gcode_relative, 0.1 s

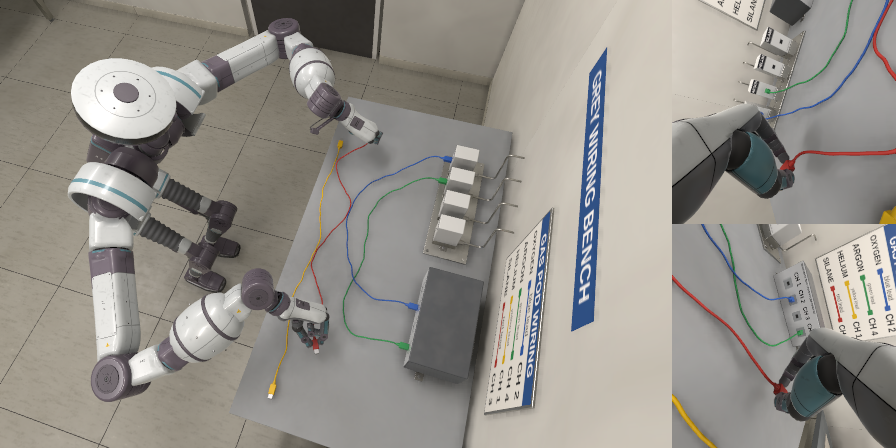R 772 -389 77, 25 -51 -82, 91 41 2, 2, tips 21 42 153, 24 73 155, 9 56 79. L 750 339 85, 22 51 -83, -93 36 -3, 4, tips 21 -40 153, 24 -73 155, 9 -56 80. Base. Camera 927 -596 1321, -15 41 -90, 96 29 -2

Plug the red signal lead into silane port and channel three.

T1 G91 G1 X8.3 Y6.3 Z2.2 A0.1 B0.4 C4.1 S0.0
T2 G91 G1 X9.3 Y-14.4 Z4.2 A-0.2 B0.0 C-3.6 S0.0
T2 M100 (thumb) 0.9 -1.3 -0.1
T2 M100 (index) 1.0 0.9 0.2
